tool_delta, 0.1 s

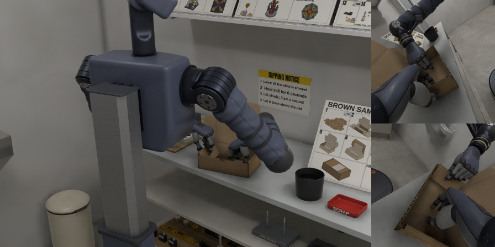R 172 860 1772, 1 100 1, -87 0 48, 10, tips 15 29 125, 15 63 125, 7 44 74, -10 40 66, -21 39 60. L 46 828 1837, 14 99 -8, -87 16 48, 5, tips 16 -32 123, 16 -61 124, 7 -44 69, -10 -41 61, -21 -40 56. Base. Camera 878, -2 36 93, 100 4 0

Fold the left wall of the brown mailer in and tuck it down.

R502499518500501500510t501497501i498515502r500500500l500500500 L497501501496501500495t502480493i502515496m500500499r500500499l500500499 B500500500
